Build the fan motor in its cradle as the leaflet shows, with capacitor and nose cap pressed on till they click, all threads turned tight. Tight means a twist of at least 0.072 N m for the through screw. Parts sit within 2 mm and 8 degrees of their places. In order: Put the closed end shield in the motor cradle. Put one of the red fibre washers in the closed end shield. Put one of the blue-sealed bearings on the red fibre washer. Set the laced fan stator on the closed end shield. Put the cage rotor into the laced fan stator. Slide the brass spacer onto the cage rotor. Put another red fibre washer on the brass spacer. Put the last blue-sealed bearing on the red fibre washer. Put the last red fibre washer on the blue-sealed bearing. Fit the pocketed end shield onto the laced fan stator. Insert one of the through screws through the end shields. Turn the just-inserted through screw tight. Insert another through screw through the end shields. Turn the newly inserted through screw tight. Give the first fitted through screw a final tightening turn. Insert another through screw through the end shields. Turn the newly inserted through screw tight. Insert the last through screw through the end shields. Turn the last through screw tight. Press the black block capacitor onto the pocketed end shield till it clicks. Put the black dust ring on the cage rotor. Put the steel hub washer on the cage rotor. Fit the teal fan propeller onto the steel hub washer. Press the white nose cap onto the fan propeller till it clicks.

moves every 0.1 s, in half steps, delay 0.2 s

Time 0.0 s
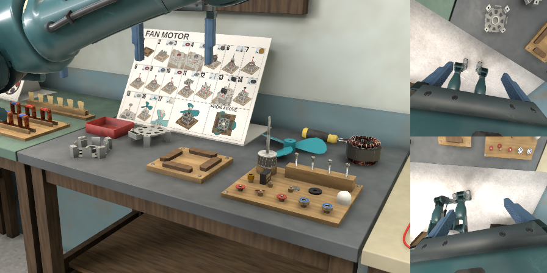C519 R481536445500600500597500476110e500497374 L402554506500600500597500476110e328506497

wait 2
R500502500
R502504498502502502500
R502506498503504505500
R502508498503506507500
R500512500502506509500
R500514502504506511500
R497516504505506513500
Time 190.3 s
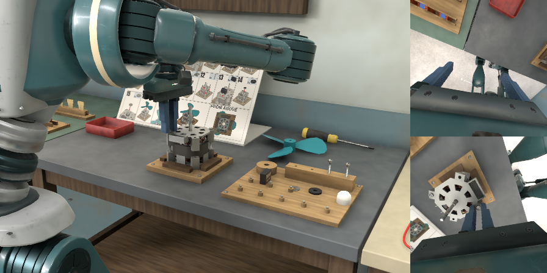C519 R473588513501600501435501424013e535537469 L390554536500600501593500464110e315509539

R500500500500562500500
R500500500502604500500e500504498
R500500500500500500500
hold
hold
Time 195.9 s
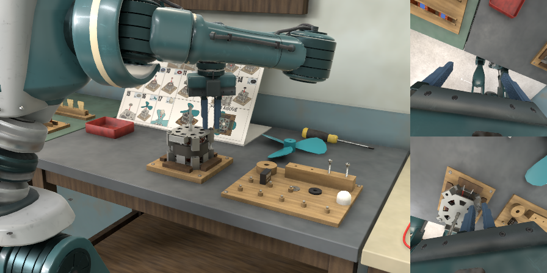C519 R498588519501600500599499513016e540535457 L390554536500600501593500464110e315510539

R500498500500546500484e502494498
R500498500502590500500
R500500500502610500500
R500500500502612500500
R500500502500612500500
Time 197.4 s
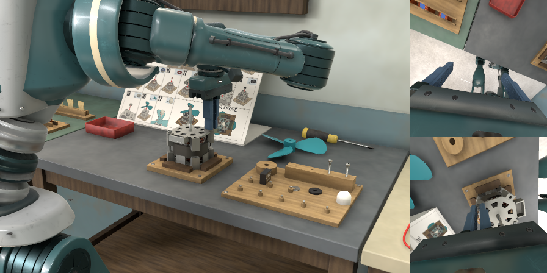C519 R498588519501600500431500428007e540538457 L390554536500600501593500464110e315510539

R500500502502612498500
R500500502502612500500
R500500502502614500500
R500500502502614500500
R500500502502606498500
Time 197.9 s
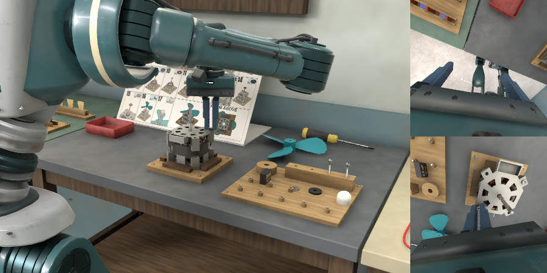C519 R498588519500600500402501521007e539539457 L390554536500600501593500464110e315510539

R500500502502580498500
R500500502502556500500
R500500502502542500500
R500500502500538500500
R500500502500536500500e502496500
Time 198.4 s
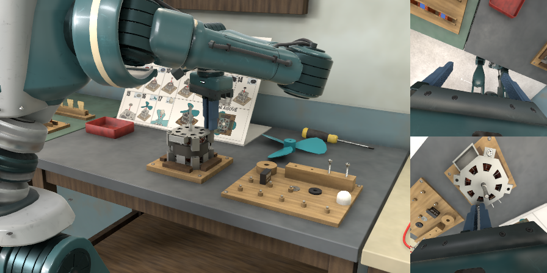C519 R498588519501600500443500582007e539541456 L390554536500600501593500464110e315510539

R500500502502536500500
R500500502502536500500
R500500502502536500500
R500500502500538500500
R500500500500486500500
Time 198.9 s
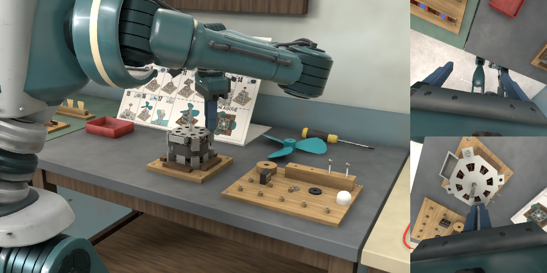C519 R498588519501600500473500596007e539541456 L390554536500600501593500464110e315510539

hold
hold
hold
hold
R500500500500476500510
R500500500500452500506
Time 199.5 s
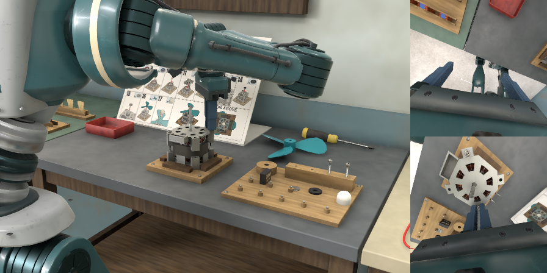C519 R498588519501600500470500595007e539541456 L390554536500600501593500464110e315510539

R500500500498440500500
R500502500498444500500
R500502500500464500500
R500500500
R500498500500498500500
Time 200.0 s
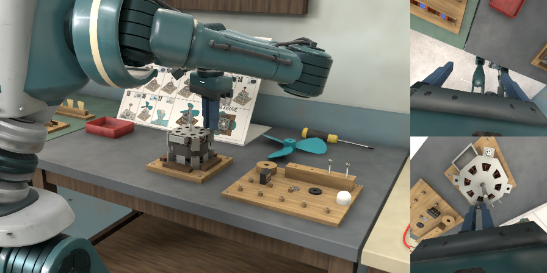C519 R498588519501600500437501577013e539541457 L390554536500600501593500464110e315510539

R500500500500500500487
hold
hold
R500500502
R500500502500508500500
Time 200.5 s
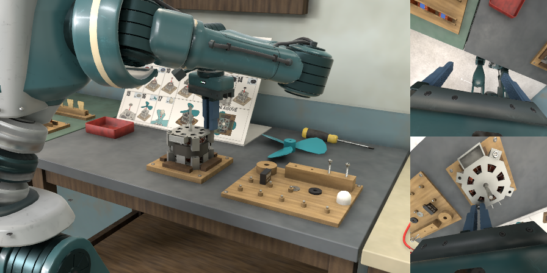C519 R498588519501600500432500573007e539541456 L390554536500600501593500464110e315510539

R500500502500546500500
R500500502502588500500
R500500502502610500500
R500500502502608500500
R500500502500570500500
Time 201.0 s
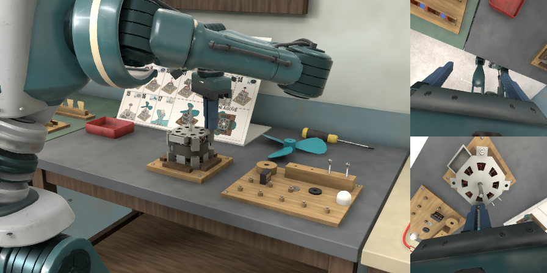C519 R498588519501600500459500591007e539542456 L390554536500600501593500464110e315510539

R498500502500526500500
Re502494500
hold
hold
R498500502502520500500
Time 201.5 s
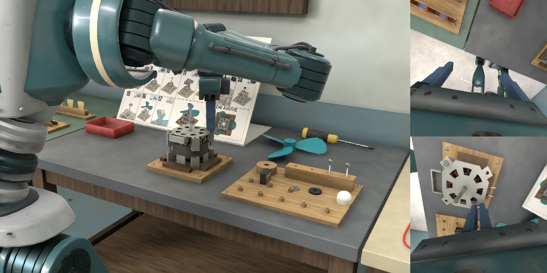C519 R498588519501600500509500600007e538543457 L390554536500600501593500464110e315510539

R498500502502536500500
R500500502502528500500
R500500502500512500500
hold
hold
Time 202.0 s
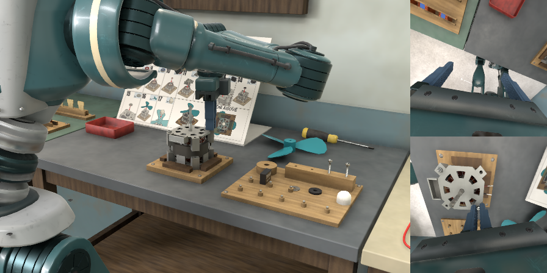C519 R498588519501600500525500597007e538543457 L390554536500600501593500464110e315510539

R500500500502520500500
R500500500502536500500
R500500500500528500500
hold
R500500500500502500500
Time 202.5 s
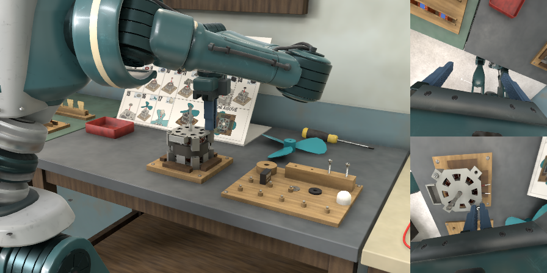C519 R498588519501600501539499592007e538543456 L390554536500600501593500464110e315510539

hold
R500500500500494500510
R500500500500456500505
R500500500498416500500
R500500500498394500500
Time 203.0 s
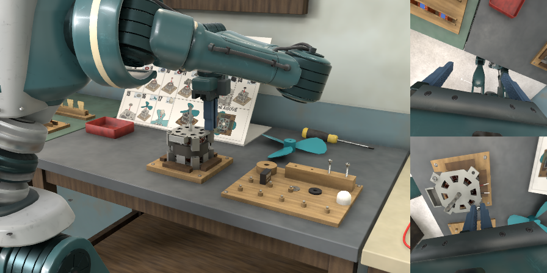C519 R498588519501600500539500592013e538543456 L390554536500600501593500464110e315510539

R500500500498390500500
R500500500500392500500
R500500502500398502500
R500500500500434500500
hold
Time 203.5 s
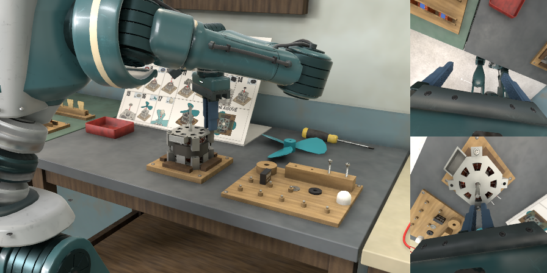C519 R498588519501600500448500586013e539542457 L390554536500600501593500464110e315510539

R500500500500496500500
R502500500498500500487
hold
hold
hold
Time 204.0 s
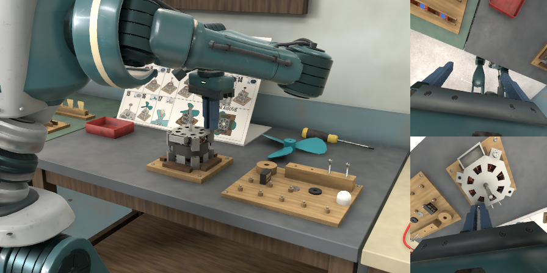C519 R498588519501600500432501573008e539541457 L390554536500600501593500464110e315510539

R500500502502508500500
R500500502502546500500
R500500502502588500500e500500500
R498500502502610500500
R498500502502608500500
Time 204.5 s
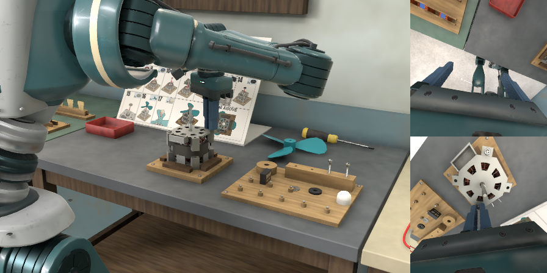C519 R498588519501600500450500586008e539542457 L390554536500600501593500464110e315510539

R498500502502568500500
R500500502500526500500
hold
hold
R500500502502520500500
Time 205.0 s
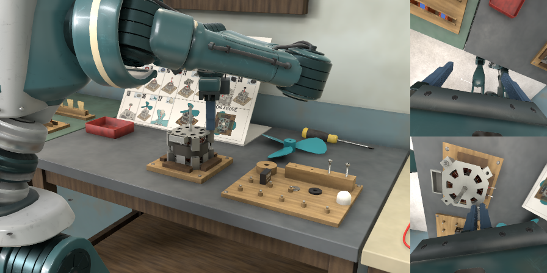C519 R498588519501600500509500600007e538542457 L390554536500600501593500464110e315510539

R500500502502536500500
R500500502502528500500
R500500502500512500500
hold
hold
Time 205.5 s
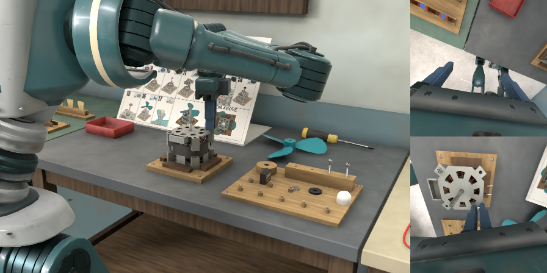C519 R498588519501600500526500597007e538543456 L390554536500600501593500464110e315510539

R500500502500500500510
R500500502500500500509
hold
hold
R500498498
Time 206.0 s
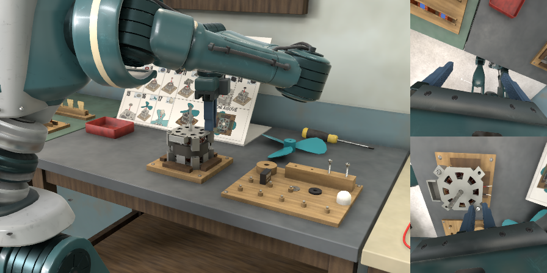C519 R498588519501600500527500596016e538543457 L390554537500600501593500464110e315510539

R502486498500498500500
R509474496500492500506
R534466482500470500500
R562466466500444500500
R588472451500424500500
R601480443498410502500
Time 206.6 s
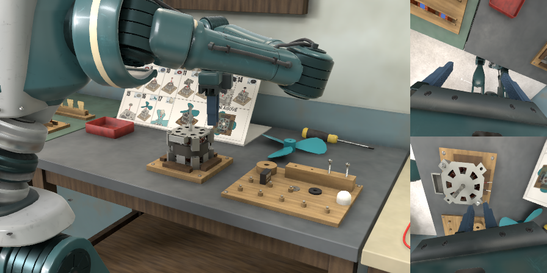C519 R501584518501600500517500598022e540540454 L390554537500600501593500464110e315510539

R608490440498404502500
R610494441498402500500
R608500440498402500500
R605502444498406500500
R605508444500406500500
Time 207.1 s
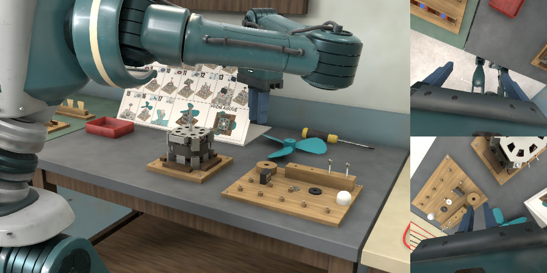C519 R528579504501600500442500581022e543531431 L390554536500600501593500464110e315510539

R608514442500404500500
R597522444498412500500
R581532455498426500500
R553536470500450500500
R525534487500476500500
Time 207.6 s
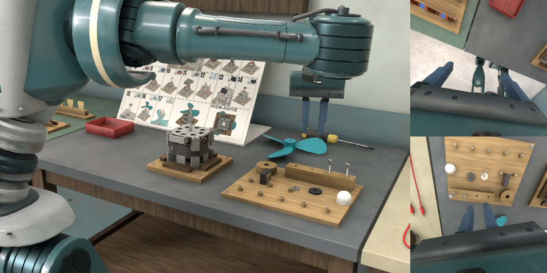C519 R556582489500600500401500511022e541524416 L390554536500600501593500464110e315510539

R507524497500492498500
hold
hold
hold
hold
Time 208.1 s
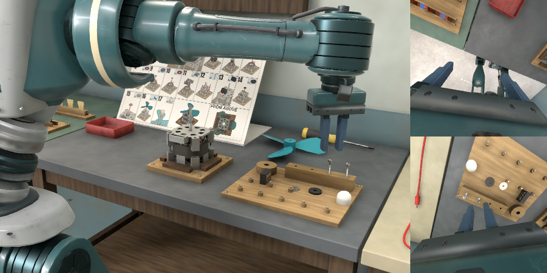C519 R563589486501600500401501487022e541524414 L390554536500600501593500464110e315510539

hold
R500508500
R500516498
R500524498
R502526500
R500522500500500502500
R500516502
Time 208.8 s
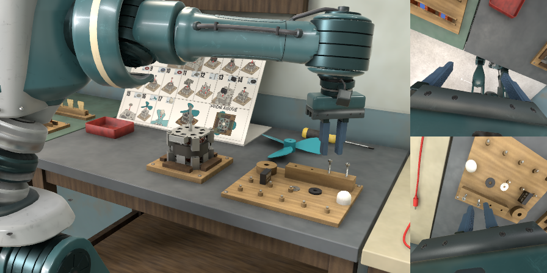C519 R563592486501600500401501488022e541524414 L390554536500600501593500464110e315510539

R500510500500500500500
R500504500
hold
R500498500500500500478
hold
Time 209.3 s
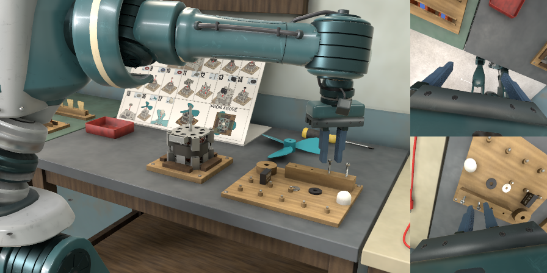C519 R563595486500600500401500488022e541525415 L390554536500600501593500464110e315510539

R500500500
hold
hold
hold
hold
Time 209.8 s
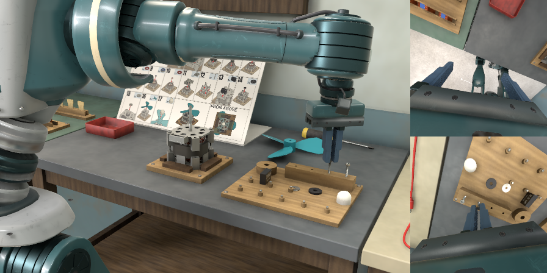C519 R563595486500600500401500488007e541525415 L390554536500600501593500464110e315510539

hold
R500488500
R500470500
R500440500
R497418504500496500500
R482410511500478500500
R461412521500456500500
R440426533498430502500
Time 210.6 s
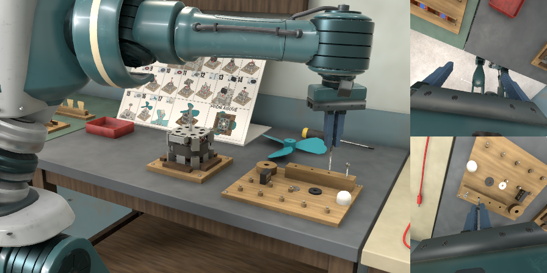C519 R563584486501600500401501487007e541523414 L390554536500600501593500464110e315510539

R426444542498410502500
R417462548498402502500
R417472546500402502500e511510547
R417480546500402502500e510508553
R417484546500402500500
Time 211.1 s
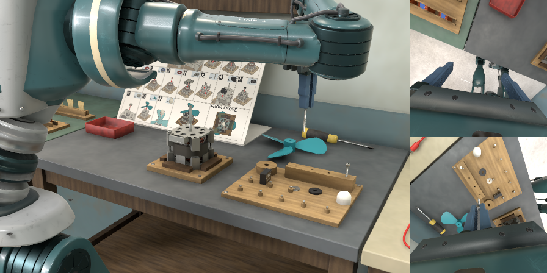C519 R547566494501600500430500429007e543526421 L390554536500600501593500464110e315510539

R417488546500402500500
R419490545500402502500
R419496545498402502500
R419498547498402502500e497504573
R417500546500402500500e493490572
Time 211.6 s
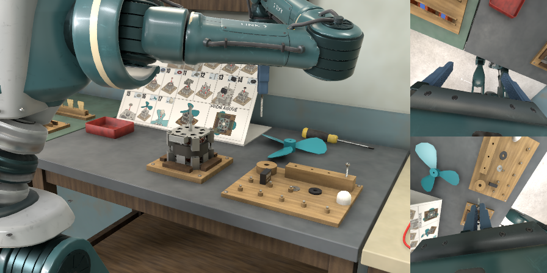C519 R524562506501600500513500401007e544529436 L390554536500600501593500464110e316510539

R417500546500402500500e489484573
R417504544500402502500e485482574
R419510545500402502500e481484574
R421514545500404502500e477496573
R422516543500406500500
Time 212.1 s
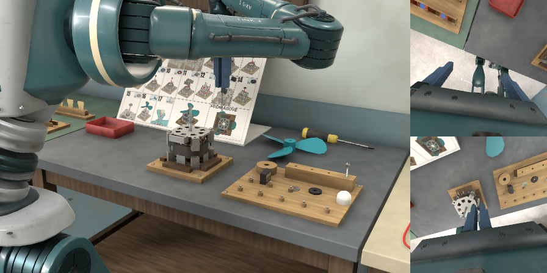C519 R502562517501600500586499449007e541527457 L390554536500600501593500464110e315510539

R434524535500422500500
R449530528500440500500
R472530515500466502500
R491526504500488500500
R500516500
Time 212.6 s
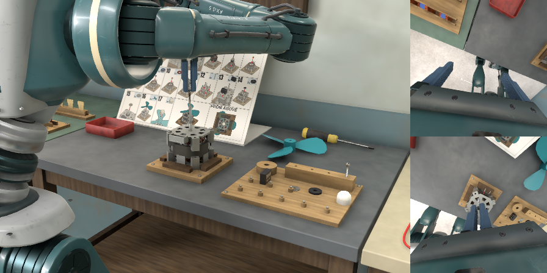C519 R484568527501600500598499522007e534528474 L390554536500600501593500464110e315510539

R500506500
hold
hold
hold
hold
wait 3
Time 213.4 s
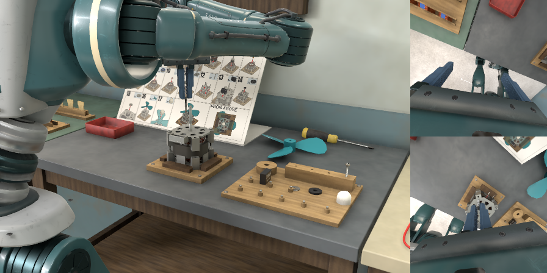C519 R483571528501600500596499527007e533530474 L390554536500600501593500464110e315510539

R500502500
R500506502
R500510502
R500512502
R500512502
R500510502
R500508502
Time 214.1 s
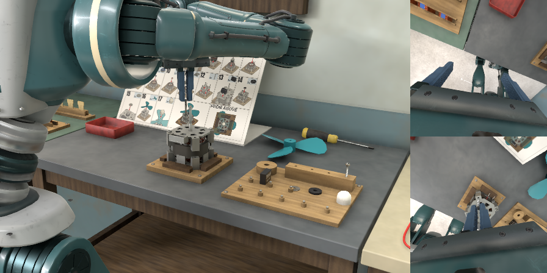C519 R482573528501600500596499527007e533531475 L390554536500600501593500464110e315510539

R500506502
R500506502
R500508500
R500510500
R500512500
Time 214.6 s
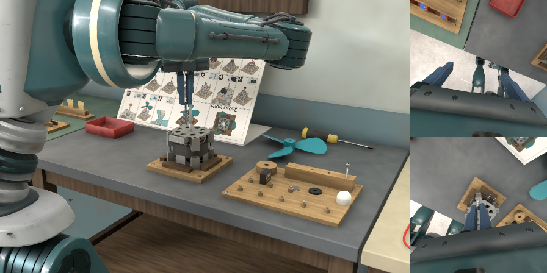C519 R482575529501600500596499527007e533532475 L390554536500600501593500464110e315510539

R500512500
R500512500
R500510500
R500510500
R502510498
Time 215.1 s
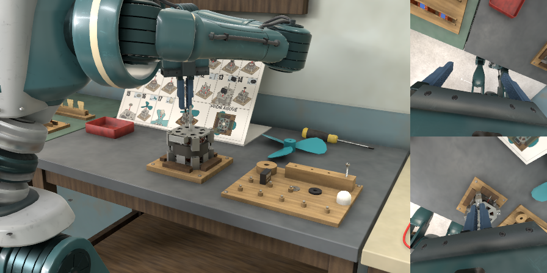C519 R482578529501600500596499527007e533533474 L390554536500600501593500464110e315510539

R502512498
R500512500
R500512500
R500510500
R500510500
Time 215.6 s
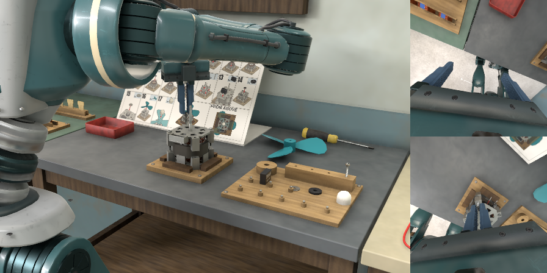C519 R483581528501600500596499527007e533534474 L390554536500600501593500464110e315510539

R500510500
R500512500
R500510500
R500510500
R500512500
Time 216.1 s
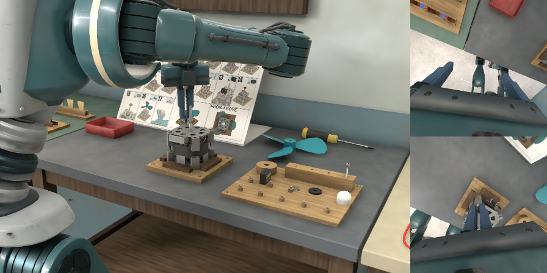C519 R483584528501600500596499527007e533535474 L390554536500600501593500464110e315510539

R500512500
R500510500
R500510500
R500512500
R500512502
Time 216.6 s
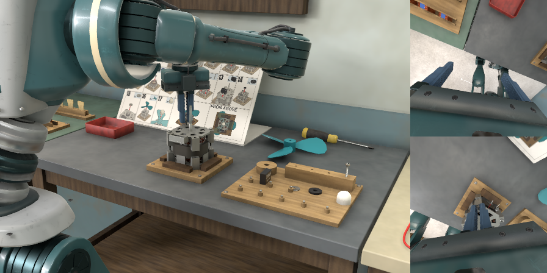C519 R483587528501600500596499527007e533537473 L390554536500600501593500464110e315510539

R500500500
hold
hold
hold
hold
